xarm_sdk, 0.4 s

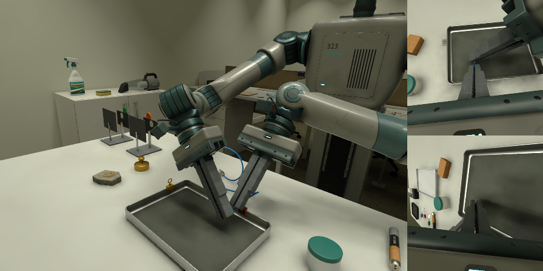R 745 -49 43, 10 64 -76, -4 -76 -64, 4. L 706 -42 50, 62 -9 -78, -5 -100 8, 3. Camera 1100 186 348, -73 -61 -32, -65 76 3
right.set_servo_cartesian([744.7, -48.8, 42.9, -139.8, -3.0, -5.5])
right.set_gripper_position(24)
left.set_servo_cartesian([706.3, -41.5, 49.9, 174.1, -38.5, 1.0])
left.set_gripper_position(18)

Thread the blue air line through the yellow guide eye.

right.set_servo_cartesian([744.6, -48.9, 42.9, -139.8, -3.0, -5.5])
right.set_gripper_position(163)
left.set_servo_cartesian([706.3, -41.6, 49.9, 174.1, -38.5, 1.0])
left.set_gripper_position(1)
